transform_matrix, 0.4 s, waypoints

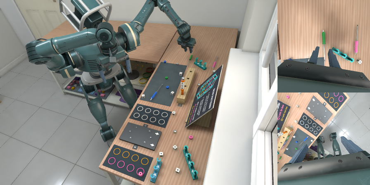R 416 -17 1100, 0 0 -100, 0 -100 0, 110. L 176 586 861, -16 35 -92, 92 40 -1, 30. Base. Camera 1105 -186 1638, -68 25 -69, 46 88 -13
right matrix: 1.000 0.000 0.000 0.416 0.000 -1.000 0.001 -0.017 0.000 -0.001 -1.000 1.100; gripper: 0.110
left matrix: -0.366 0.917 -0.158 0.176 0.849 0.398 0.347 0.586 0.381 -0.007 -0.925 0.861; gripper: 0.030
base: 0.000 0.000 0.000

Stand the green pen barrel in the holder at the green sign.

right matrix: 1.000 0.000 -0.001 0.416 0.000 -1.000 0.000 -0.017 -0.001 0.000 -1.000 1.100
left matrix: -0.558 0.786 -0.265 0.159 0.711 0.618 0.335 0.619 0.427 -0.002 -0.904 0.812
